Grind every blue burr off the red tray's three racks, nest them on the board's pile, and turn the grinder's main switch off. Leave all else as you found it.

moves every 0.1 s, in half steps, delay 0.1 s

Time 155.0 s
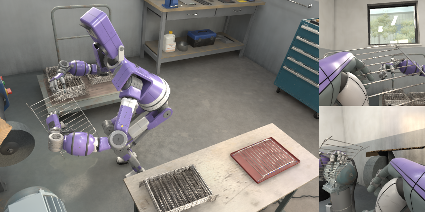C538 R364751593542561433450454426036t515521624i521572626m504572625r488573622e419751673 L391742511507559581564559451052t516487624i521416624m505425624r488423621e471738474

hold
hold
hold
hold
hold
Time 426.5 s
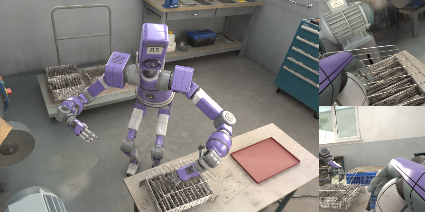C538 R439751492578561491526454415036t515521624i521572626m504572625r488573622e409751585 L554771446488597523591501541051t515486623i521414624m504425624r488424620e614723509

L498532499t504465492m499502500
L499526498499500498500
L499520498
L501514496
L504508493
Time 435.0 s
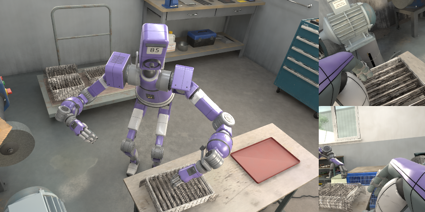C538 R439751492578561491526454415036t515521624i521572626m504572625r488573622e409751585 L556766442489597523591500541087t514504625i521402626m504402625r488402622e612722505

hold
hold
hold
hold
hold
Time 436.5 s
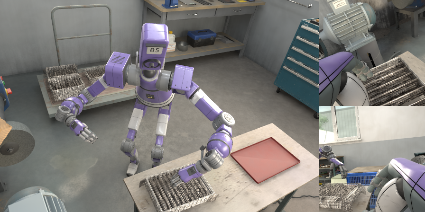C538 R439751492578561491526454415036t515521624i521572626m504572625r488573622e409751585 L556766442489597523591500541087t514504625i521402626m504402625r488402622e612722505

hold
hold
hold
hold
hold
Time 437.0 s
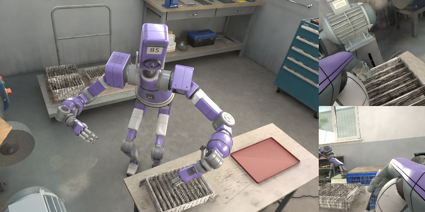C538 R439751492578561491526454415036t515521624i521572626m504572625r488573622e409751585 L556766442489597523591500541087t514504625i521402626m504402625r488402622e612722505

hold
hold
hold
hold
hold
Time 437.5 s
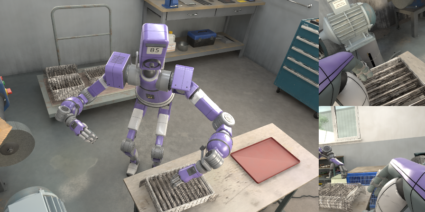C538 R439751492578561491526454415036t515521624i521572626m504572625r488573622e409751585 L556766442489597523591500541087t514504625i521402626m504402625r488402622e612722505

hold
hold
hold
L501476502
L498452507
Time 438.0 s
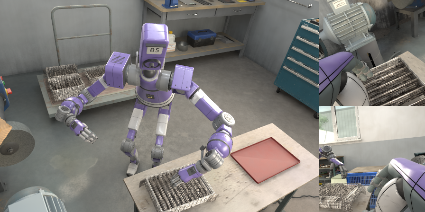C538 R439751492578561491526454415036t515521624i521572626m504572625r488573622e409751585 L556766442489597523591500541087t514504625i521402626m504402625r488402622e612722505

L493428521
L486418541
L481418559
L479434568
L481452561
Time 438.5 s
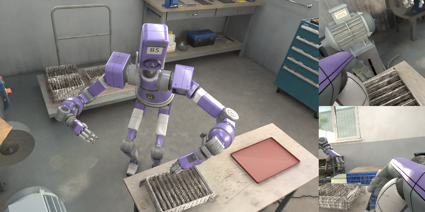C538 R439751492579561491526454415036t515521624i521572626m504572625r488573622e409751585 L553749449490597523591500541087t515504625i521402626m504402625r488402622e617715508

L485466545
L492482523
hold
hold
hold
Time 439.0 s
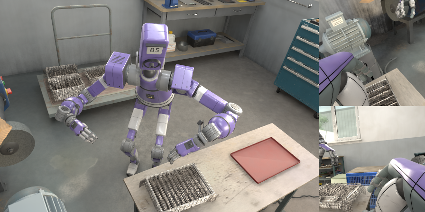C538 R439751492579561491526454415036t515521624i521572626m504572625r488573622e409751585 L550741459490597523591500541087t515504625i521402626m504402625r488402622e621710513

hold
hold
hold
hold
hold
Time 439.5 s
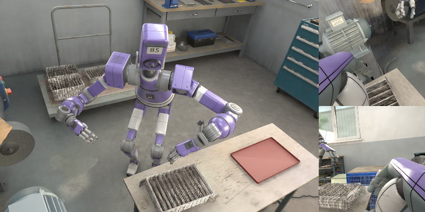C538 R439751492578561491526454415036t515521624i521572626m504572625r488573622e409751585 L550741459489597523591500541087t515504625i521402626m504402625r488402622e621710513

hold
B500498497
B500494493
B499490488
B499487484
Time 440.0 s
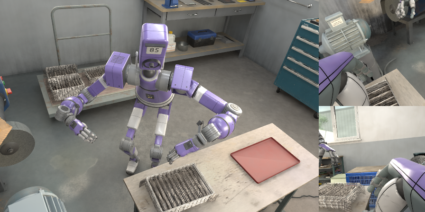C538 R437751493578561491526454415036t515521624i521572626m504572625r488573622e408751586 L548741459489597524592500540087t515504625i521402626m504402625r488402622e620710512

B499484480
B499481476
B498477472
B497474467
B497472465
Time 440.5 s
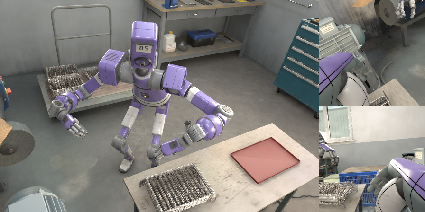C538 R422751501577561485519454413036t515521624i521572626m504572625r488573622e400751597 L530741459491597524595500533087t515504625i521402626m504402625r488402622e605710506

B497470462
B497467459
B497465456
B496463454
B496461452
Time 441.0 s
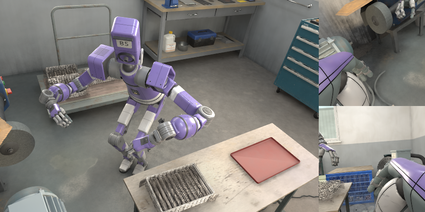C538 R395751521575561474507454411036t515521624i521572626m504572625r488573622e387751618 L496741463495597525598500519087t515504625i521402626m504402625r488402622e578710500

B496460451
B496460450
B495459448
B495459449
B496459448
